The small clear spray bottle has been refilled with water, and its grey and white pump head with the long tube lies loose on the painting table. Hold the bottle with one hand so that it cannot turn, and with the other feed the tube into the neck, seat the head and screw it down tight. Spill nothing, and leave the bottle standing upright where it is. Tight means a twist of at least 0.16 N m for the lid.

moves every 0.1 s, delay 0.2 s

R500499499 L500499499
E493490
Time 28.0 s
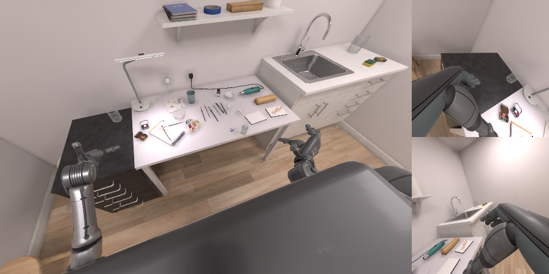C553 R604636356494548588589463526114t518487647i525624648m505625649r485625645l467623622e627630229 L372653344519555581595468500114t518513647i525376648m505376649r485375645l467377622e406655226 E481553

L500499499 E478467
E460441
E451428
E458437
hold
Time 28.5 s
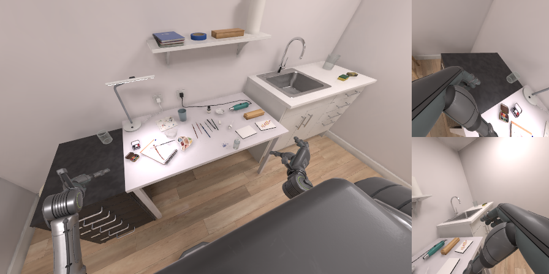C547 R594638361487548587587463533114t518487647i525624648m505625649r485625645l467623622e627631236 L364654330512555582594468508114t518513647i525376648m505376649r485375645l467377622e407656215 E475544

hold
hold
hold
hold
hold
hold
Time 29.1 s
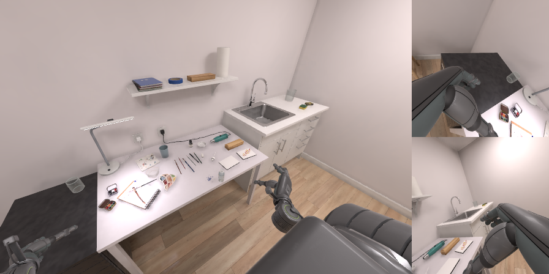C534 R577640377475548584581463545114t518487647i525624648m505625649r485625645l467623622e627633258 L354657315501555583592468520114t518513647i525376648m505376649r485375645l467377622e412659207 E468534

Rm500499500
Ri498500500m500486501r500492501l500499501
Ri495500500m500449484r500462497l502479507
Ri494500500m502433456r502429468l506443500
Rm503451447r503438443l508428468
Ri498500500m502481463r502469442l505452446
Rm501496485r501494467l502485453
Rm500499493l500500479
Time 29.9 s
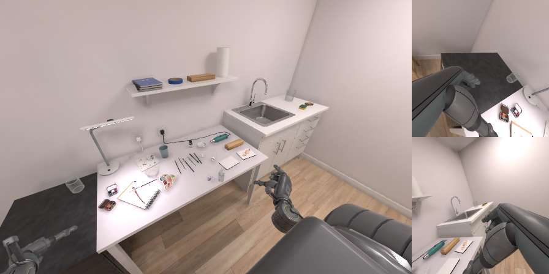C534 R577640377475548584581463545084t518487647i519623648m506556608r487553612l472562619e627633258 L354657315501555583592468521114t518513647i525376648m505376649r485375645l467377622e412659207 E468534

Rm500500495l501500497
Rl501500498
Li501500500r500508501l500501501
Li502500500m501500500r500538497l502521507
Li503500500m502500500r502571468l506557500
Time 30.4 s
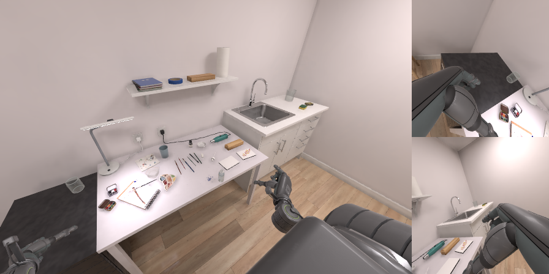C534 R577640377475548584581463545083t518487647i518624648m507552589r488547579l474546574e627633258 L354657315501555583592468521114t518513647i525376648m505376649r485375645l467377622e412659207 E468534

Rl500500499 Lm502500500r503562444l508572468
Lm502500500r502531442l505548446
Lr501506467l502515454
Ll500500479
Ll501500497
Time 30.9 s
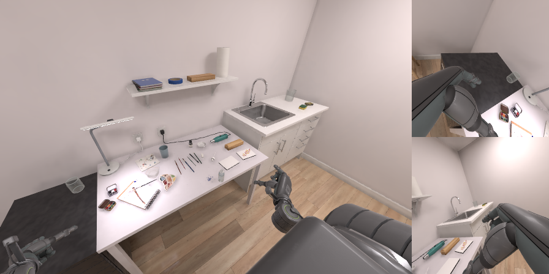C534 R577640377475548584581463545083t518487647i518624648m507552589r488547579l474546571e627633258 L354657315501555583592468521114t518513647i528376648m507376649r488452591l474454594e412659207 E468534

R499499499500499499500t500503501i499497501 L501499500500501500500t500497501i500505501m500503500l501500497
R499499501499498498500t500506501i499494501 L504498504500503500500t500494501i500509501m500507500r500500499
R498498503497495496500t500509501i500491501 L510497510500507500500t500491501i500511500m500509500
R497498506495492493500t500510500i500491500 L517496517500512501500t500490500i500510500m500510500
R496497509493488489500t500510500i500491500 L524495524500517501500t500490500i500510500m500510500
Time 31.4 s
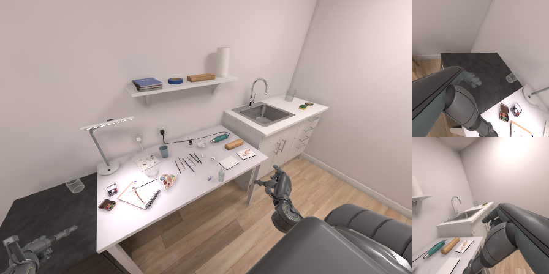C534 R577640377475549584580462546075t518492648i518618649m507552589r488547579l474546571e628632259 L354656316502555583593468519108t518508648i528384650m508381649r488452579l475454572e412659208 E468534

R495496512491485486500t500510500i500490500 L530494530500521502500t500490500i500510500m500511500
R494495514490483484500t500510500i500490500 L535493534500524502500t500490500i500510500m500511500
R493495515489482482500t500506500i500497500 L537491536501526502500t500490500i500504500m500505500
R492495515489481481500t500509500i500491500m500500498r500501499l501500499 L539491538502526503500t500496500i500503500m500505500
R492494515489481481500t500499500i500499500m500500499r500501500l501500500 L539491538502526503500t500497500i500502500m500504500
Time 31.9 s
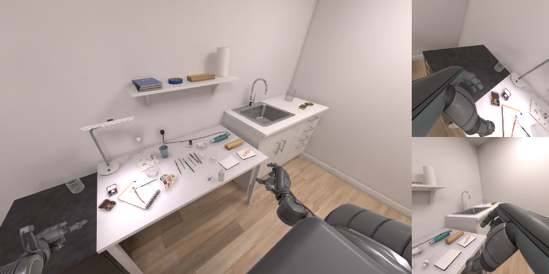C534 R575640381470560574566457561053t518507648i518604649m507552589r488547579l474546571e638622268 L364655325519556581595470499078t518493648i528399649m508396649r488453578l475454571e412659213 E468534

R491493515489481482500t500501500i500496500 L539491538503527503500t500498500m500502500
R490493517489482482500t500503500i500496500 L540491538503527503500t500486499i500507499m500506499r500499498l500500498
R489493519488482482500t500519498i501481498m500500498r500500497l500500498 L540491538504527503500t500499500i500501500m500501500r500499500l501500500
R487493521487482483500t500501500i500501500m500500501r500499500l500501500 L541491539505526503500i500498500r500500501
R486493524486482484500t500498500i500505500r500500501l500500501 L541491540506526503500l500500501
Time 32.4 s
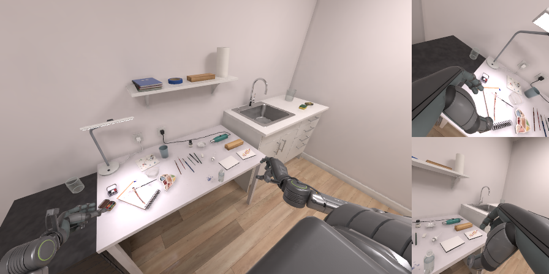C534 R572639387471578556536455582045t518512648i518597649m507552588r488548579l475546571e649601287 L381652340544556570590474464063t518484648i528404649m508402649r488452578l474454571e413657223 E468534

R485493528485482487500t500492501i500510501l500500501 L542490541507526503500
R484492532484483491500t500497500i500503500 L542490540507525503500
R483492534483484496500 L541491539507524502500
R483492535483486501500 L540491538507523502500
R483492535483488507500 L540491538508523501500
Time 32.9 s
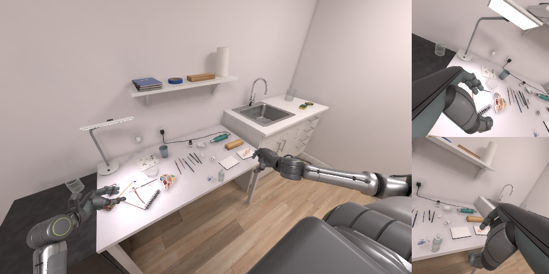C534 R566638397478593530504470595042t518514648i518597649m507552589r488548579l474547571e649581311 L401648357566553553570482430066t518486648i528402649m508402649r488452579l474454571e414652240 E468534

R483492536484490512500 L541491539508523501500
R484492535485492518500 L543491541509523500500
R485493534487494522500 L546490544509523500500
R486494532489496525500 L547490545509523500500
R487496530491498526500 L549489545508522500500
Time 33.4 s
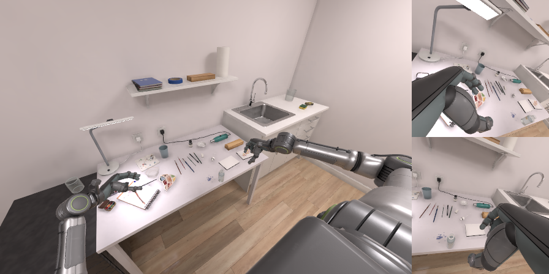C534 R559636411463593503490493599043t518514648i518598649m507552589r488548579l474547571e642582322 L418645372580550535544492410066t518486648i528402649m508402649r488452579l474454571e415644256 E468534

R488497527494500527500 L548489544506521500500
R490497524495501526500 L547490543505519499500
R491498521497502524500 L543490539503517499500
R493498518498503521500 L537491535501515500500
R493499514499503518500 L531492529500512501500
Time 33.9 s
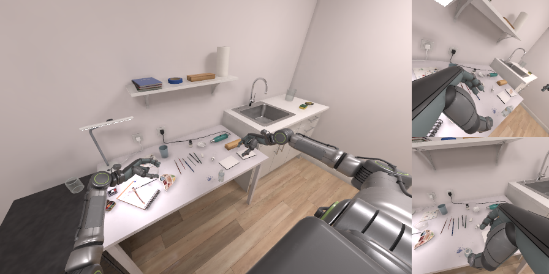C534 R553635422434574492489500599043t518514648i518598649m507552589r488548579l474547571e635593326 L437641390587546514515501401066t518486648i528402649m508402649r488452579l474454571e415627277 E468534

R495499510499503514500 L524494522499509501500
R496498506500502510500 L517495514499506501500
hold
hold
hold
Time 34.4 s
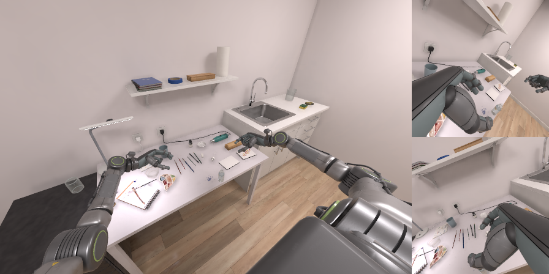C534 R550634427420559493492500600043t518514648i518598649m507552589r488548579l474547571e632599326 L448639399589547500500500400066t518486648i528402649m508402649r488452579l474454571e416612289 E468534

hold
hold
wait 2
L500498497
R499498496 L500497495
R499497496
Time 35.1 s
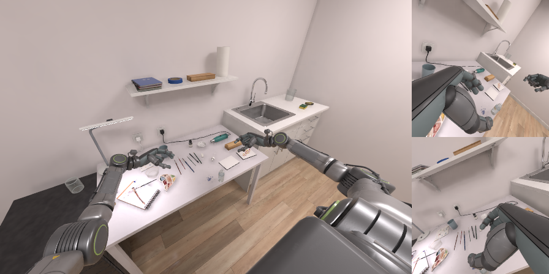C534 R550634427418557494492500600043t518514648i518598649m507552589r488548579l474547571e631600326 L449639400588547500499500400066t518486648i528402649m508402649r488452579l474454571e416610291 E468534

hold
hold
hold
hold
R500501499 L500501498
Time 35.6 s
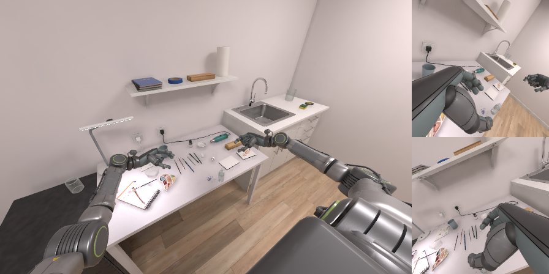C534 R550633427418557494492500600043t518514648i518598649m507552589r488548579l474547571e632600326 L449639399588547500499500400066t518486648i528402649m508402649r488452579l474454571e416611290 E468534

R500506498e496511502 L500505497e500502503
R500513498e496518502 L500512497e500510503
R499520498e497525502 L500520497e500517503
R499526499e496531502 L500526498e500519504
R499531499e495534502 L500531498e500520505
R500530498e495534502 L500530498e500521504
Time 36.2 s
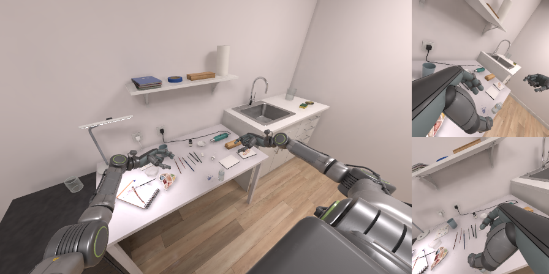C534 R551637425418557494492500600043t518514648i518598649m507552589r488548579l474547571e633605324 L451643397588547500499500400066t518486648i528402649m508402649r488452579l474454571e418615288 E468534

R500528498e496532502 L500528498e500522504
R500526498e497531502 L500526497e500523503
R500525498e497530502 L500524497e500523503
R500525498e496530502 L500525497e500522503
R500525498e496530502 L500525498e500521504
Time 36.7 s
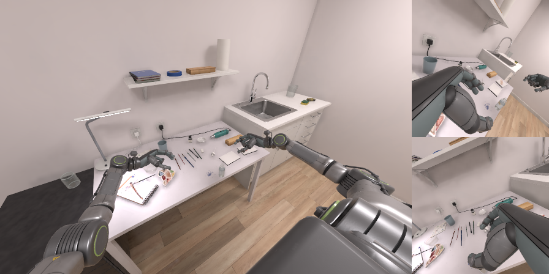C534 R551641424418557493492500600043t518514648i518598649m507552589r488548579l474547571e633608324 L451646396588547500500500400066t518486648i528402649m508402649r488452579l474454571e418617287 E468534

R499526498e496531502 L500526498e500521504
R499525498e497530502 L500525498e500522503
R499525499e497530502 L500525498e500523503
R500525499e497530503 L500525497e500524503
R500525499e497530502 L500525497e500523503
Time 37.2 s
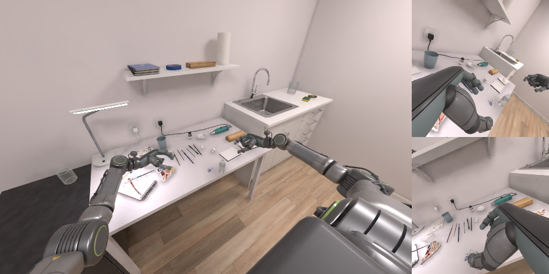C534 R552639423418557493491500600043t518514648i518598649m507552589r488548579l474547571e635605323 L452644394588547500500500400066t518486648i528402649m508402649r488452579l474454571e420614285 E468534

R500525498e497530502 L500525497e500522503
R500525498e497529502 L500525498e500521503
R500524498e497529502 L500524498e500522503
R500524498e497530502 L500524498e500523503
R500523499e498529503 L500523498e500524503
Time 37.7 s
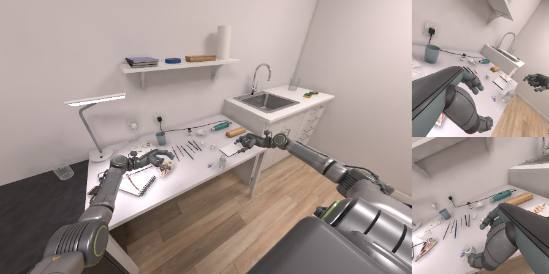C534 R550637423418557494492500600043t518514648i518598649m507552589r488548579l474547571e632603322 L450642395588547500499500400066t518486648i528402649m508402649r488452579l474454571e417612286 E468534

R499521499e499527503 L500520498e500525502
R499515499e498521503 L500515498e500519502
hold
R500502498
L500500497500500500500
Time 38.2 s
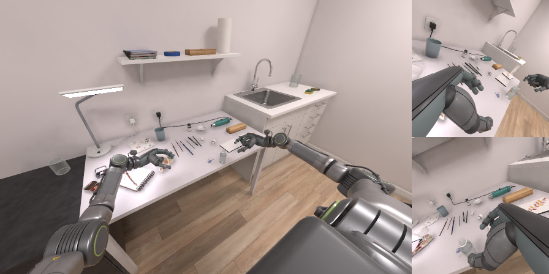C534 R549641423418557493492500600043t518514648i518598649m507552589r488548579l474547571e632607323 L448646395588547500500500400066t518486648i528402649m508402649r488452579l474454571e416618285 E468534

hold
hold
hold
hold
R496501499t500501500
R491505500t500508500i500492500m500500499r500500499l501500499
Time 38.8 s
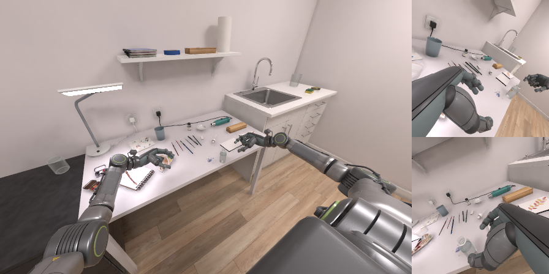C534 R551636428418557494493500600043t518514648i518598649m507552589r488548579l474547571e632602327 L450641401588547499499500400066t518486648i528402649m508402649r488452579l474454571e416613292 E468534

R483512501t500502500i500499500m500500499l501500500
R476519502t500505500i500495500
R469524502t500498500i500501500m500500501
R465526502
R466525501i500502500
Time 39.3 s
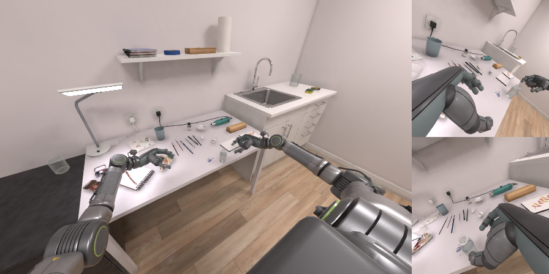C534 R545640429418557494493500600035t518519648i518593649m507552588r488548578l475547571e628607328 L450641401588547499499500400066t518486648i528402649m508402649r488452579l474454571e416613292 E468534

R469522500
R474517499
R479513498
R485509498
R490506498
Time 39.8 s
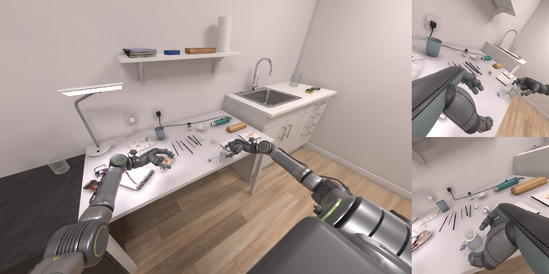C534 R533650430418557494493500600039t518517648i518594649m507552589r488548578l475547571e617620329 L450641401588547499499500400066t518486648i528402649m508402649r488452579l474454571e416613292 E468534

R494503498
hold
hold
hold
Rt500502500i500498500
